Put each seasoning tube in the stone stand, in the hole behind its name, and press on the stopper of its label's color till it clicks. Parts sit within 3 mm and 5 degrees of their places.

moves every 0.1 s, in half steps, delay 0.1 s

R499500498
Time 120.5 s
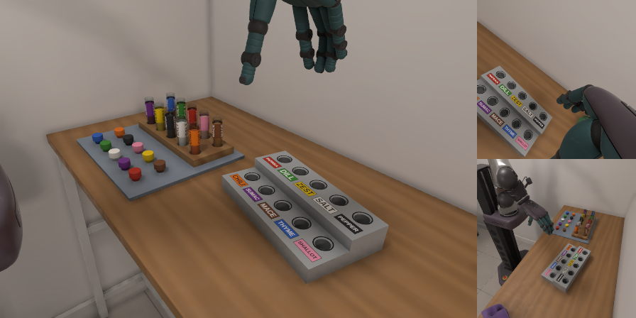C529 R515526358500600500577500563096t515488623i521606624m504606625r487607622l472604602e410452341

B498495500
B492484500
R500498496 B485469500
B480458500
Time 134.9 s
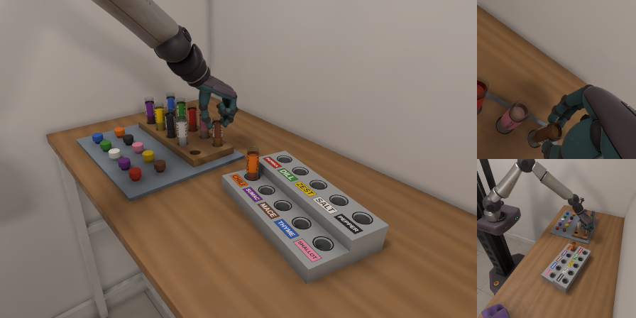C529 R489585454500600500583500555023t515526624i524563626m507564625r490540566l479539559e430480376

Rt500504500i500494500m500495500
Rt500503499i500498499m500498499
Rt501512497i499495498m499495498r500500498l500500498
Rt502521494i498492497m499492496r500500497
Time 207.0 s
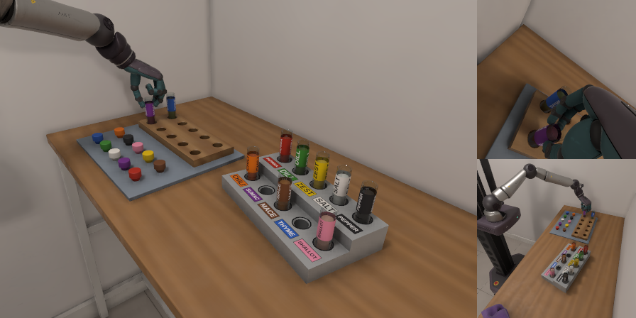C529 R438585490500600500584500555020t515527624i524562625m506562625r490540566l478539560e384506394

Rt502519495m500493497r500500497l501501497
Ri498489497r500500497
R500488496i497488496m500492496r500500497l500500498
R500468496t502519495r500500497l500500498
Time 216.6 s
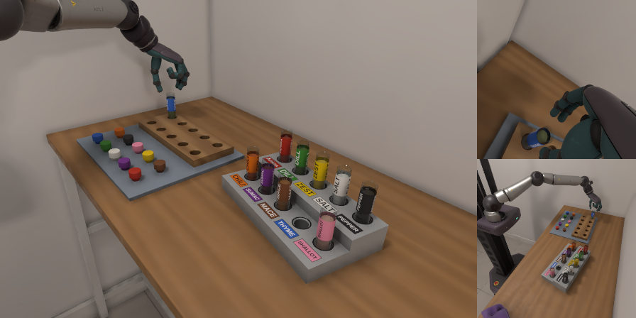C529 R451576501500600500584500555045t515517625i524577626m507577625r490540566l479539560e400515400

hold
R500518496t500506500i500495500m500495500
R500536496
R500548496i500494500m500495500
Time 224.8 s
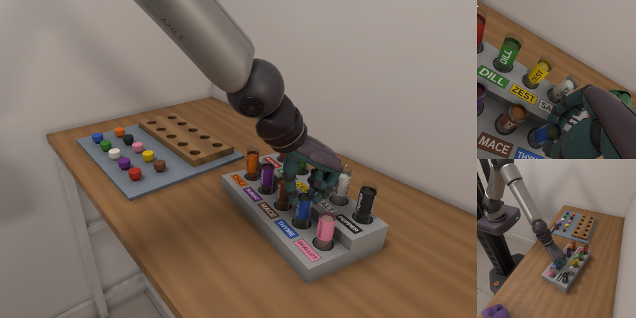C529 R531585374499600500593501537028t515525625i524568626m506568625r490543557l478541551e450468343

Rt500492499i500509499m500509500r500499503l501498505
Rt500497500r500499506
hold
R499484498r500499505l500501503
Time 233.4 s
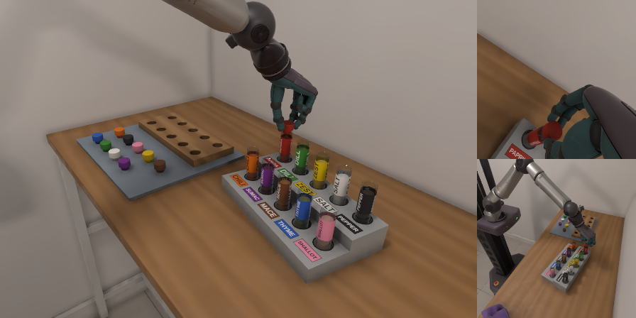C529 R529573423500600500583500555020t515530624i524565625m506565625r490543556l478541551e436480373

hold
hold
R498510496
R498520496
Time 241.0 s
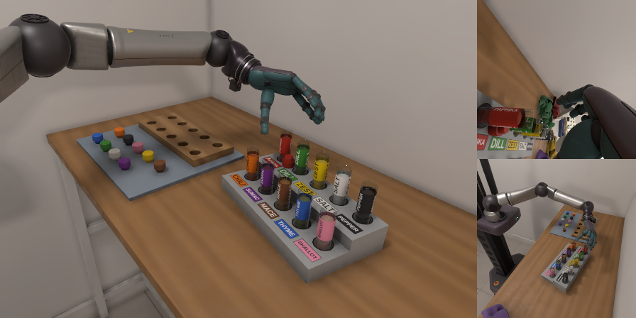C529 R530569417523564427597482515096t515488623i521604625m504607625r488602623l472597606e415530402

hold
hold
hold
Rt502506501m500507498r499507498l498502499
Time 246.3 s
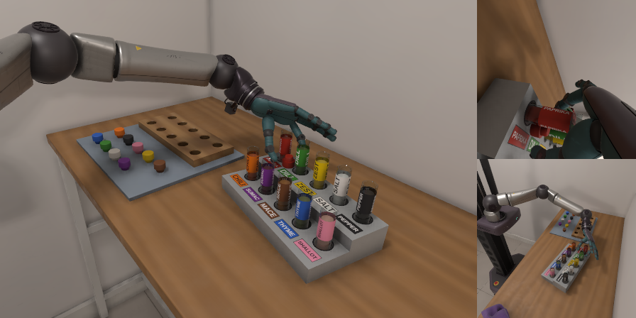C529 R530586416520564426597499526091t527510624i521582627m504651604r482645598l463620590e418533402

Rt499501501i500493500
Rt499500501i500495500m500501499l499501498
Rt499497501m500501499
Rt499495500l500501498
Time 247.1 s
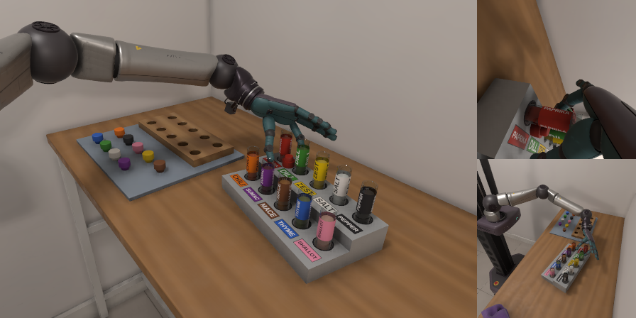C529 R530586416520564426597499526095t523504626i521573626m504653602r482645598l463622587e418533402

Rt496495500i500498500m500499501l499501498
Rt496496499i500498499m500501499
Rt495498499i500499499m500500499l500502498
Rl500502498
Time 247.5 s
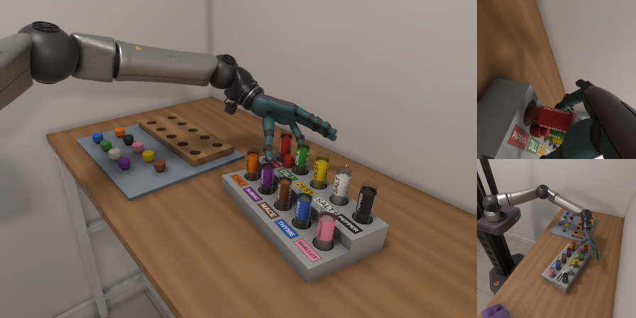C529 R530586416520564426597499526096t518498625i521571625m504655601r482645598l463621588e418533402

Rt500499500m500500499
Rm500500501l499501498
Rl499501498
Rt499500500m500499501
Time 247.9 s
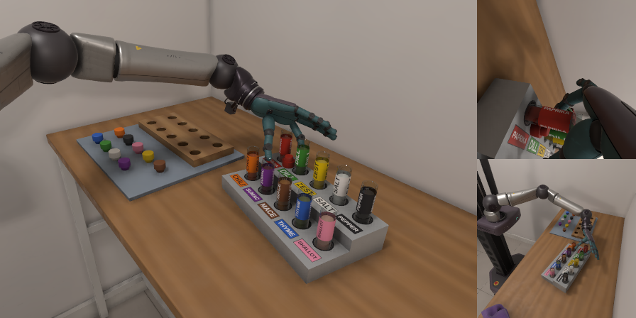C529 R530586416520564426597499526096t517497625i521571625m504655601r482645598l462622587e418533402

Rm500502497l499502498
Rt499501500m500502497l500502498
Rm500499500
Rt501500500m500498502l500501498
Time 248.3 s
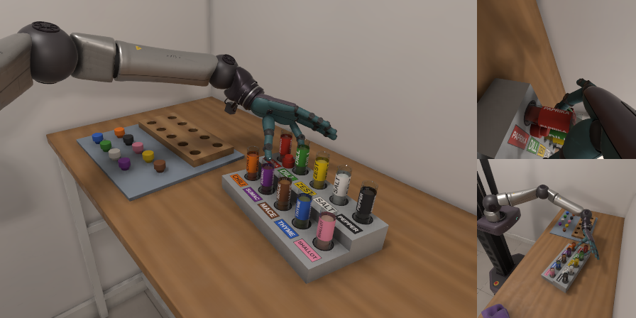C529 R530586416520564426597499526096t516497625i521571625m504655600r482645598l462623586e418533402

Rt501498500l499501498
Rm500499501
Rt500501500m500500501l499501498
Rt498502500
Rl500502498
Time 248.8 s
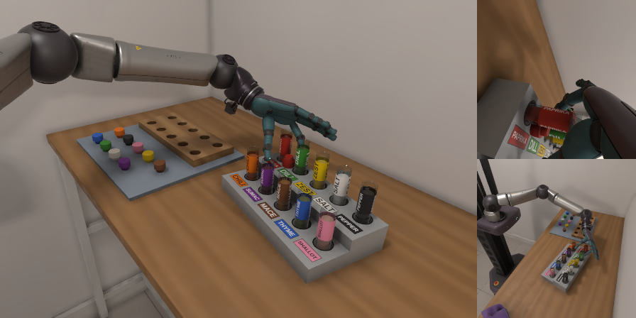C529 R530586416520564426597499526096t517497625i521571625m504654602r482645598l462622588e418533402

Rt501500500m500500499l500502498
Rm500501498
Rm500501499l499501498
Rm500500501l499501498
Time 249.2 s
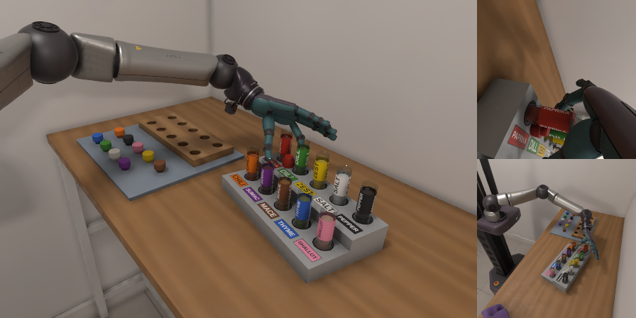C529 R530586416520564426597499526096t517498625i521571625m504654601r482645598l462623586e418533402

Rm500499501
Rm500501499l499501498
Rm500502497
Rm500502497
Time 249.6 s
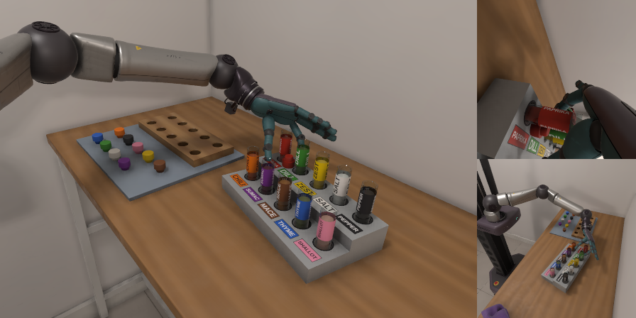C529 R530586416520564426597499526096t518497625i521571625m504654602r482645598l462622587e418533402

Rm500502497l500502498
Rt501496499m500502497
Rt501498499m500502497
Rt500503501l499501498
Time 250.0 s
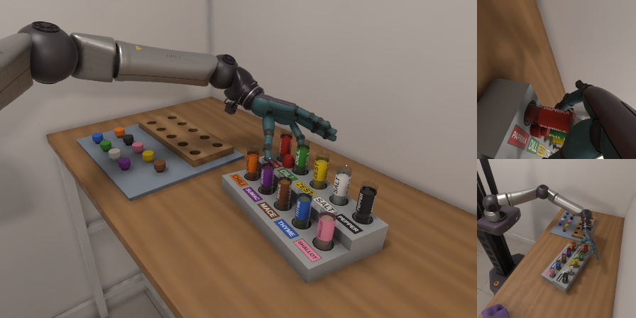C529 R530586416520564426597499526096t518495624i521571625m504652604r482645598l462623586e418533402

Rt500509502l499501498
Rm500502497
Rt499506501m500502497l500502498
Rt499503501
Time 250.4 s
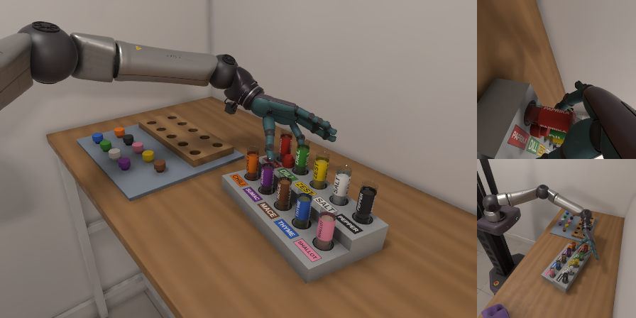C529 R530586416520564426597499526093t518503626i521571625m504651605r482645598l462622587e418533402

Rm500502497
Rt498501500m500502497l499501498
Rt495502500l499501498
Rt494501500m500502497
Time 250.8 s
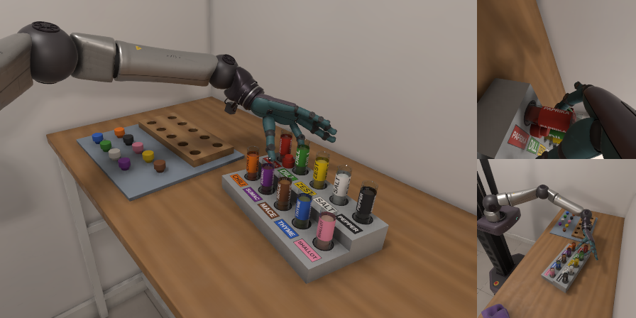C529 R530586416520564426597499526090t515506627i521571625m504650607r482645598l461624584e418533402

Rt497500500m500502497l500499501
Rt498501500
Rt500502500m500502497
hold
Rt500501500m500502497
Rt500499500m500502497
hold
Rm500502498
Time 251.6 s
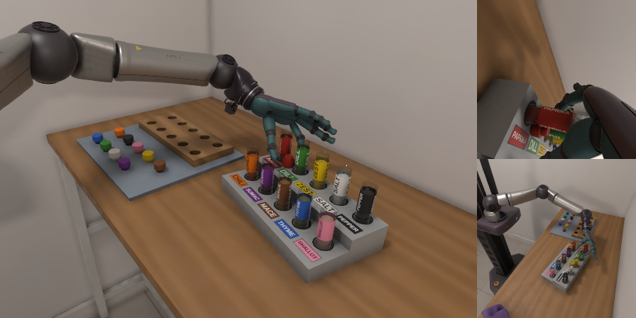C529 R530586416520564426597499526087t511507627i521571625m504647609r482645598l461623585e418533402

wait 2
Rm500502498
Rm500502498
Rm500502498
Rm500502498
Rm500502498
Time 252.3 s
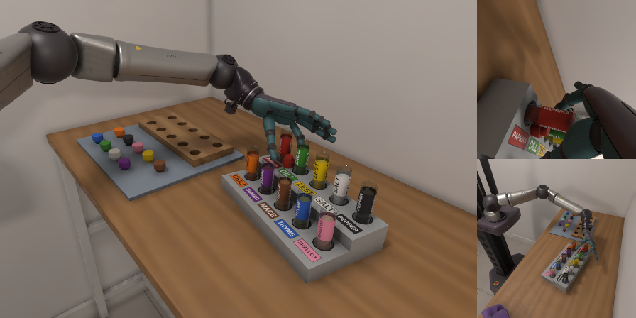C529 R530586416520564426597499526090t511507627i521571625m504652605r482645598l461623585e418533402

Rm500502498
Rm500502497
hold
Rm500502497
Rm500500499
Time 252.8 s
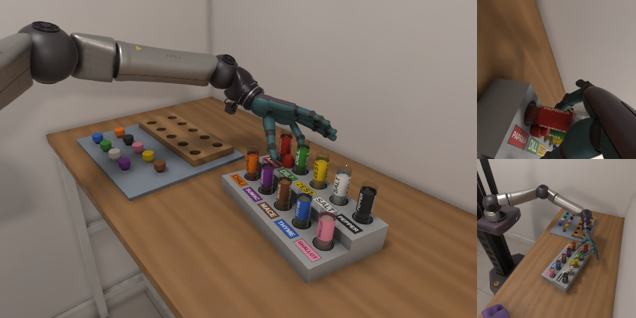C529 R530586416520564426597499526091t511507627i521571625m504654601r482645598l461623585e418533402

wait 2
Rm500500501
Rm500499501
R501494497m500500501
R501476497
R501458497
R501442497m500501498
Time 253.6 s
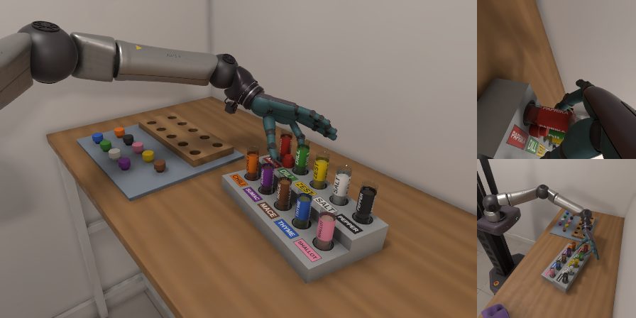C529 R530584416520564426597499526091t511507627i521571625m504654602r482645598l461623585e418531402

R499438498503500501500m500502497
R500440496509498504500m500501498
R499446494518496509500m500499501
R501454493529492512500
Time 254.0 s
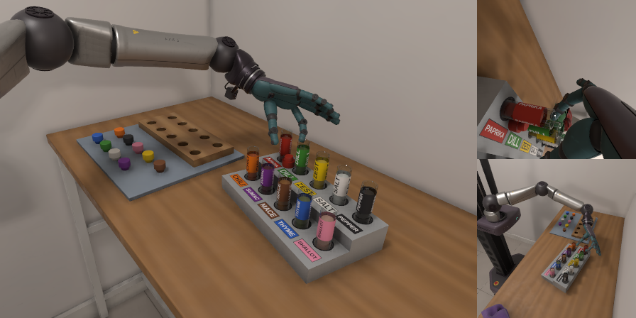C529 R530575416520566428596499526091t511507627i521571625m504655600r482645598l461623585e417523401

R499462494537490515500
R500470496542490516500
R500476496542490516500e507414469
R500478500542490516500e513418464
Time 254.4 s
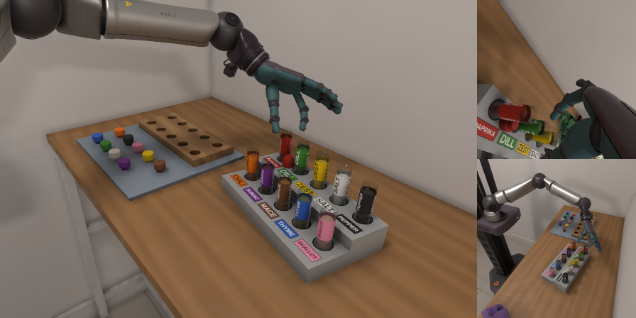C529 R530570416518579442595501531091t511507627i521571625m504653602r482645598l461623585e416511398

R499482503542488516500e520420460
R498486505543488518500e526420455
R499490507543488518500e534422448
R497494508543490518500
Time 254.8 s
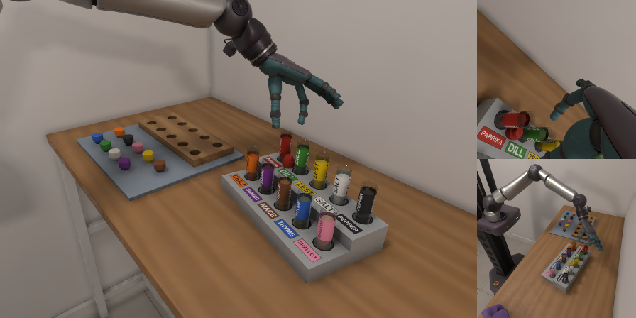C529 R530567418511594467592502539091t511507627i521571625m504653602r482645598l461623585e420494390

R497496511543490518500
R497496515542490516500
R497496515539490514500
R498496510527494509500
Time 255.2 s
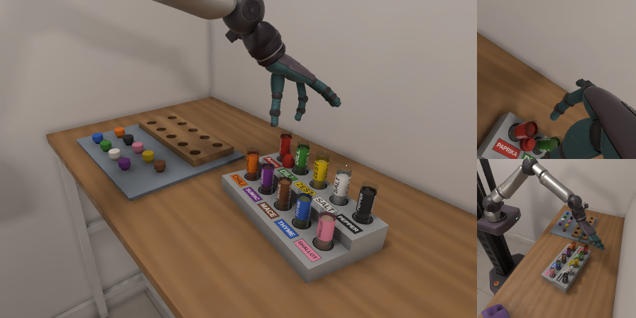C529 R529567422503600491589501545091t511507627i521571625m504653602r482645598l461623585e428483380

hold
hold
R499498498501500502500
hold
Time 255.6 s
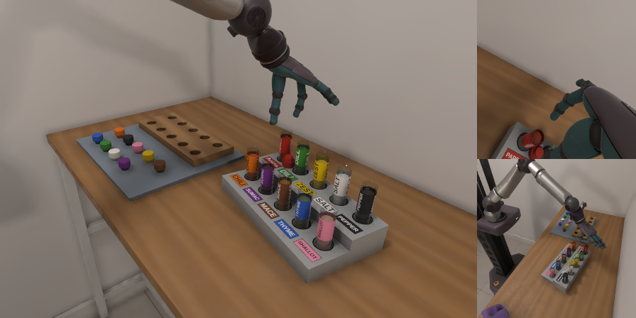C529 R529567423500600500588500547091t511507627i521571625m504653602r482645598l461623585e430481377

hold
hold
Ri500503501m500499501
Rt501495499i500512502m501491508r501487511l501497504
Rt502488498i501524501m501478517r503443523l506472518
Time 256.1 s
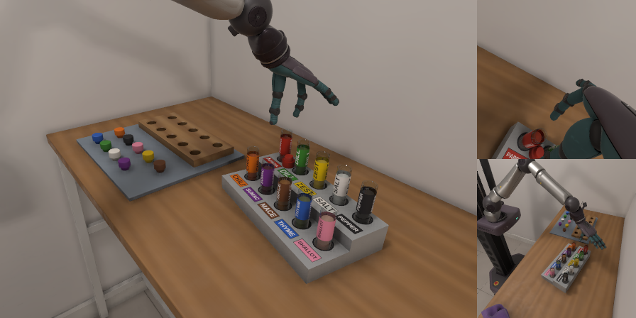C529 R529567423500600500589500547091t512507627i521573626m504653603r482644598l461623585e430481377

Rt503483497i502526499m502464520r506405498l514432510
Rt503486497i502521497m501465515r507415457l516423478
Rm501475507l511448458
Rl503483466
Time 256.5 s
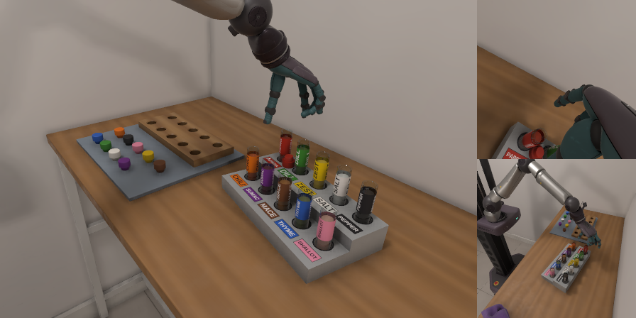C529 R529567423500600500589500546096t515490624i523603625m506613625r490542585l477545584e430481377

Rm500496500l501498489
Rt500502501i500497501m500497500r500500495l500500495
R499500498t500512501i500486501m500488500
R499502498m500488500
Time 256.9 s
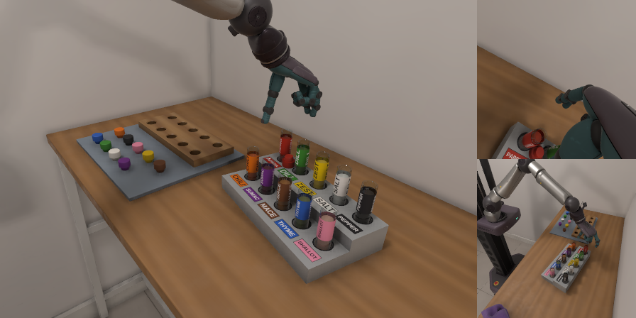C529 R529567423500600500589500546096t515490624i524603625m506605625r490540567l479539561e430481377

R499504498t499513500i500490499m500488500
R498506496t499511500i500491500m500488500
R500506496t500513500i500489500m500488500
R500506496t500513500i500488500m500488500
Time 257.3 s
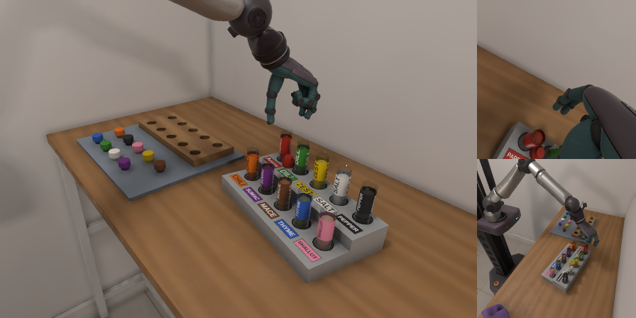C529 R529568424500600500589500547066t515506624i523587626m506588625r490540566l479539559e430481377

R501506497t500502500i500501500m500499500
R499506498t500506500i500499500m500497500r500500499l500500499
R499506498t500502500i500497500m500496500r499500500l501500500
R498506496t500503500i500496500r500500501
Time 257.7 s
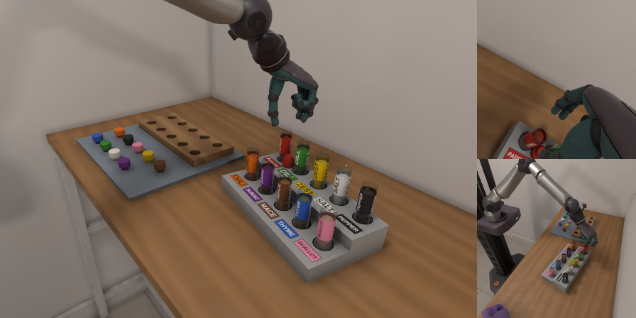C529 R529569424500600500589500546051t515515625i523581626m506581626r490540565l479539559e431482377

R500506496t500501500i500499500m500499500r500500501l500500501
R501506497t501508499i500497499m500497499r500500499l500500499
R499506498t500501500i500499500m500499500r499500500l499500500
R499506498t500499500i500499500r499500500l501500500
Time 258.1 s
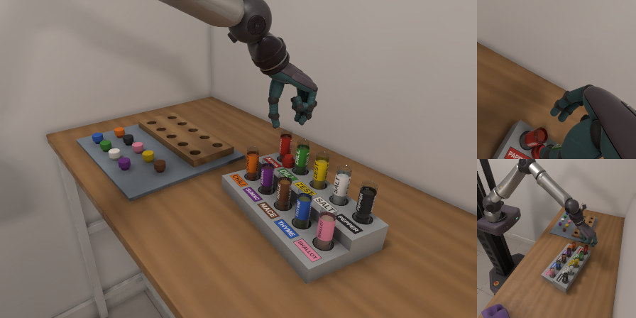C529 R529570423500600500589500546041t515520624i523577625m506576625r490540566l479539559e431482377

Rr500500501l500500501
hold
hold
R501518497t500502500i500498500m500497500
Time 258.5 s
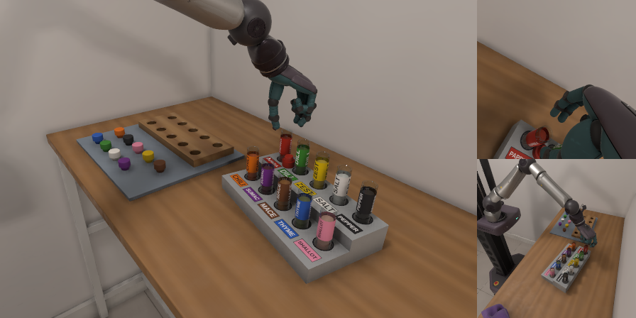C529 R529571423500600500589500546044t515517624i523577625m506576625r490540566l478539560e431482377

R501538497t500505500i500495500m500495500
R501550497t500505500i500495500m500495500
R501544497t500505500i500495500m500495500
R498528496t500504500i500495500m500495500
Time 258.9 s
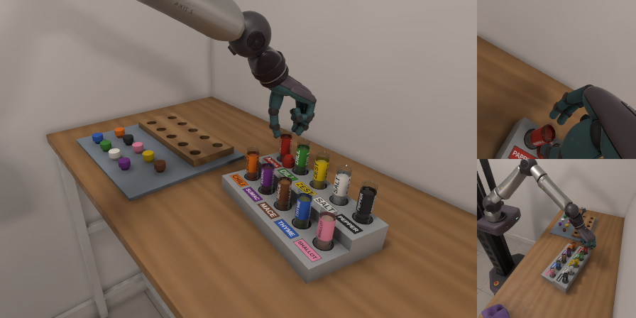C529 R529578424500600499588501547034t515522624i523571625m506571625r490540566l478539560e434484379

R498514496t500504500i500495500m500495500
Rt500504500i500495500m500495500
Rt500504500i500495500m500495500
Rt500505500i500495500m500495500
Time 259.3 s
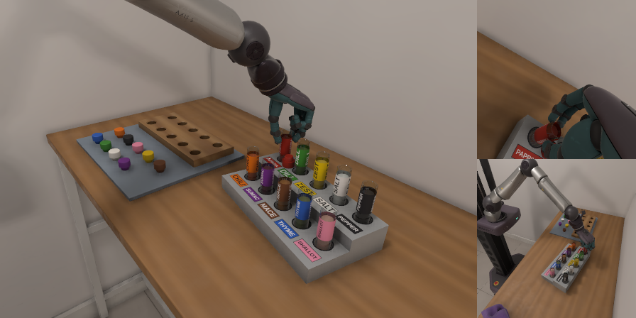C529 R529580423500600500589500546023t515527625i523565626m506565626r490540566l478539560e434485379

Rt500505500i500495500m500494500
Rt500504499i500498499m500498499
Rt501513496i499494498m500495497r500501498l501500498
Rt502521492i498491496m499491495r500500497
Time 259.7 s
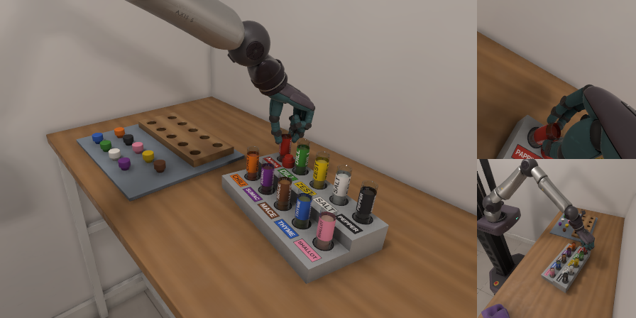C529 R529580423500600500589500546020t515528625i524563625m506562625r490540566l478539560e434485379

Rt502523492i498489496m499490495r500500497l501500497
Ri498488496m500489495r500500497l501500497
Rm500489496r500500497
R501488497r500500497l501500498
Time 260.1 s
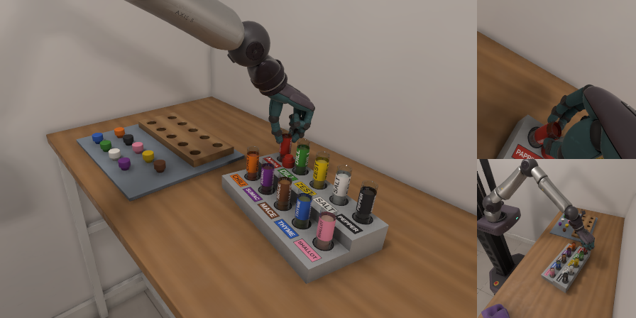C529 R529580423500600500589500546018t516530624i523563625m506562625r490540562l479539556e434485379

R501472497r500500497l500500498
R491452505
R474440516500498500500r500501497l500500498
R450442535500494500500e450482503
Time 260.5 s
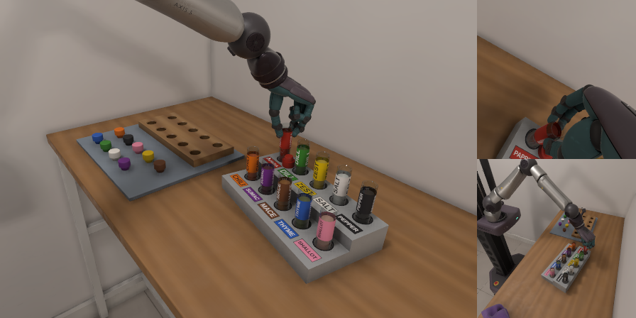C529 R528574424500600500588500547018t516530624i523563625m506562625r490540559l479539554e431483378

R426458552500490500500e441486508
R410478565500486500500t501522493r500501498l500501499e437492513
R402494571500484500500
R400502572500482500500
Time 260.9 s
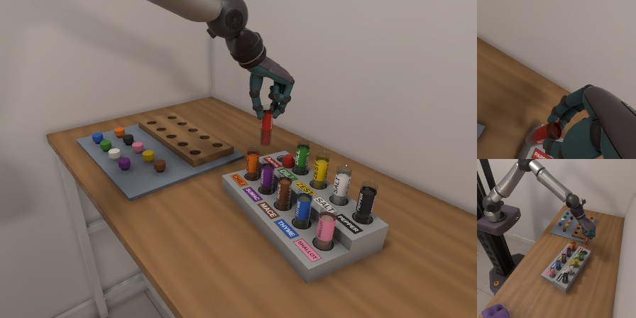C529 R516569433500600500586500552018t515530624i523563625m506562625r490541557l479540552e424481379

R398506573500482500500r499501499l500501499
R400514572501484502500
R402524571501486502500
R417534561500490500500
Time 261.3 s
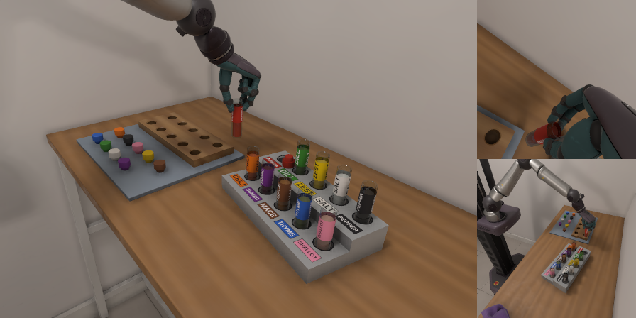C529 R499571446500600500580500560018t515530624i523563625m506562625r490542556l478541551e414481381

R437542544500494500500
R462538527
R482524509
R494510501
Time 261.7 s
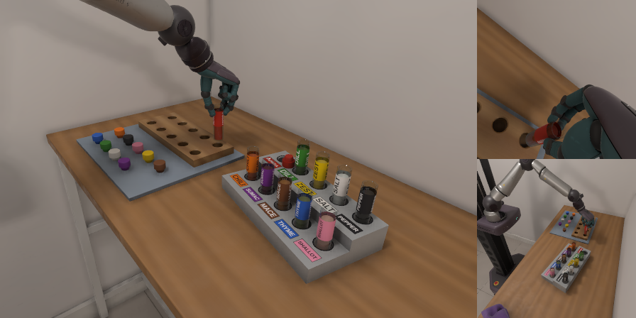C529 R489577454500600499578501563018t515530624i523563625m506562625r490542556l478541551e409484384

hold
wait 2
R501506497
R502514499
R502520499e501514511
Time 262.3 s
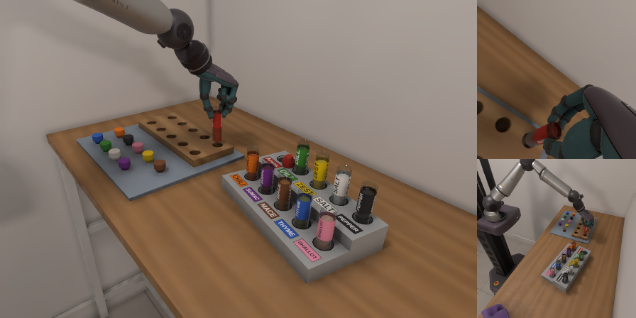C529 R489579454500600500578500563018t515530624i523563625m506562625r490542556l478541551e409485385

R501520497e501514511
R500522496
R500522496
R500518496
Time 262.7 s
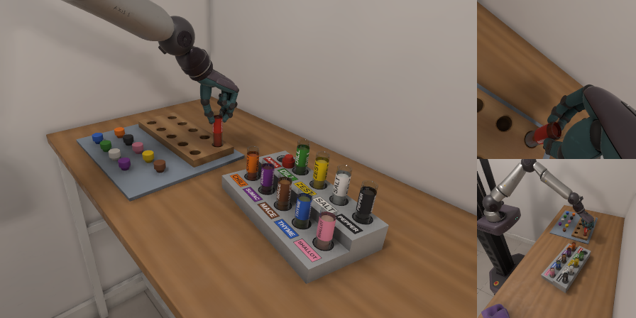C529 R489583454500600499578501563018t515530624i523563625m506562625r490542556l478541551e409487387

R498514496
R498508496
hold
hold
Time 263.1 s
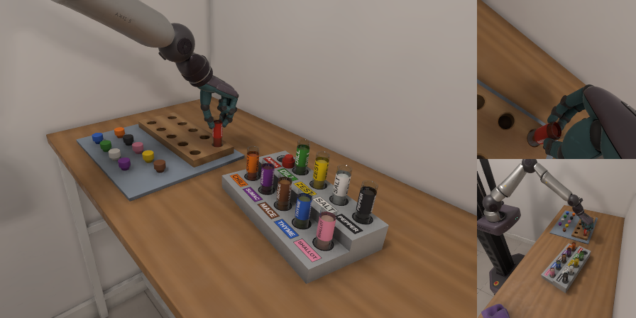C529 R489585454500600500578501563018t515530624i523563625m506562625r490542556l478541551e410488387

hold
R501496497t500511497i499494499m500495498
R501494497t500501500i500499500m500499500
Rt500498500i500502500m500502500
Rt500496500i500504500m500504500
Rt500491500i500511500m500512500r500499502l500500502
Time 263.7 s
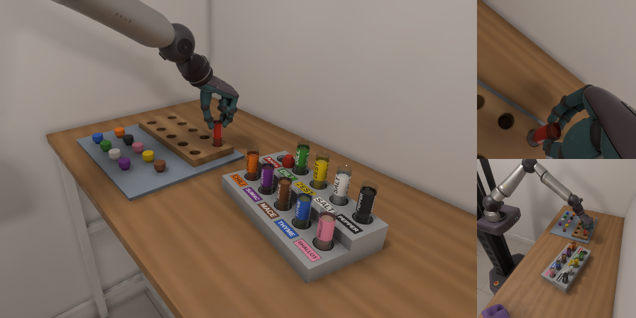C529 R489585454500600500578501563022t515527625i524565625m506563626r490542556l478541551e410488387

Rt500489500i500513500m500514500r500498506l501498503
Rt500492500i500508500m500510500r500499505l501498505
Rt500497500m500504500l500499503
Rr500500502l500500502
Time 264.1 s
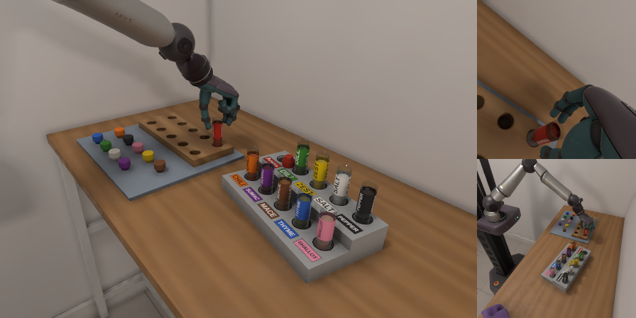C529 R489585454500600500578501563044t515518625i524577626m506576626r490540561l479539554e410488387

R499482498m500499500r500500502l500500502
R499456498
R511426490499502498500r500500502l501500502
R530406471493504495500r500500502l501500502
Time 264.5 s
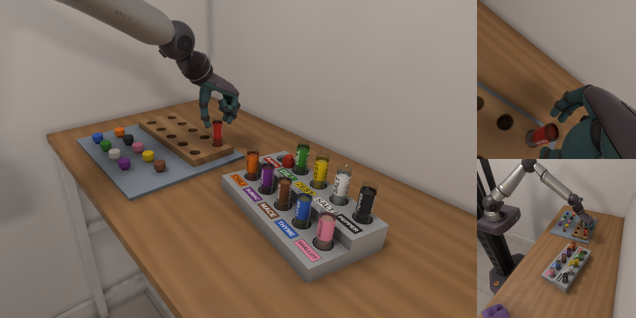C529 R489581454500600500578501563044t515517625i523577626m506576626r490541563l478539557e408486385

R552412453484510490500r500500502
R567438438473514487500r500500502
R572470435466518482500
R571490436463522481500e487564545
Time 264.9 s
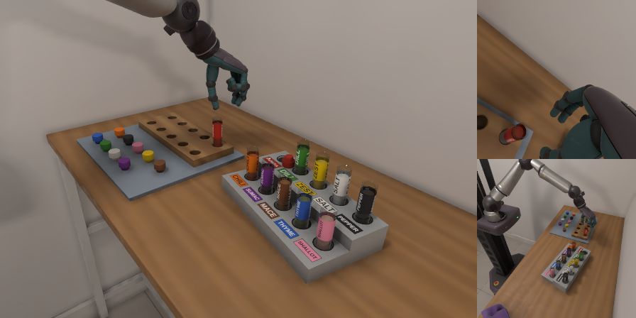C529 R498568446505599489581502558044t515517625i523577626m506576626r490540566l479539559e407486386

R566498441462522479500
R563502443462522479500
R564506444460522480500
R565506444460522480500
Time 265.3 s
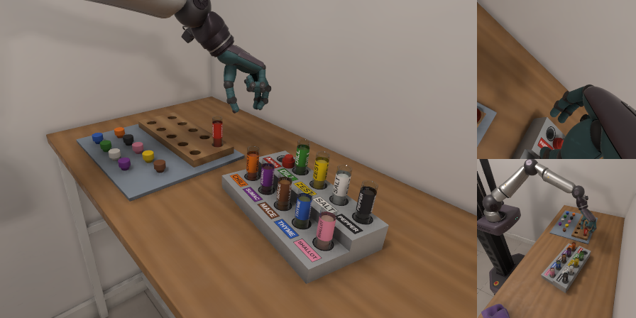C529 R509568436513593467588504547044t515517625i523577626m506576626r490540566l479539559e406498393

R568508440462522479500
R572508435462522479500
R571508434465520480500
R569506437469516484500
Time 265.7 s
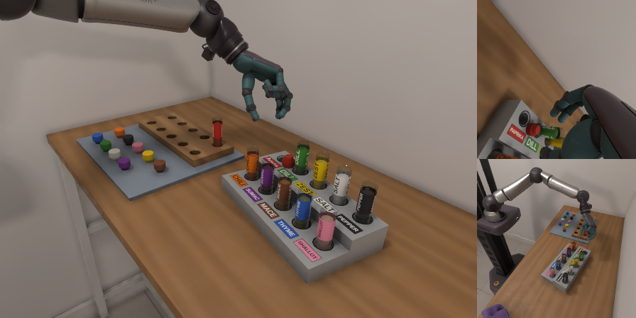C529 R521569425518582445594502534044t515517625i523577626m506576626r490540566l479539559e412511399

R555504449478512489500
hold
R513500486
hold
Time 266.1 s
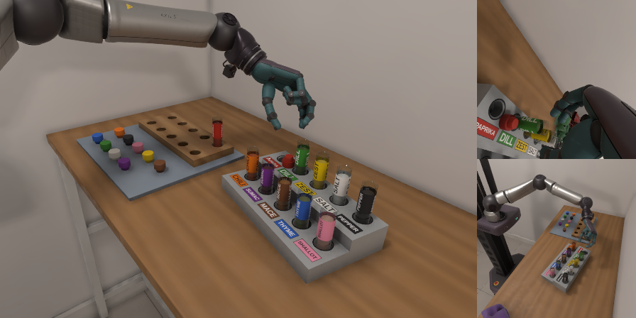C529 R530569417518573434596500527044t515517625i523577626m506576626r490540566l479539559e417516400

hold
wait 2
Rt500497501i500504501m500496498
Rt500488501i497514501m499482487
Rt500478500i495523500m499470468
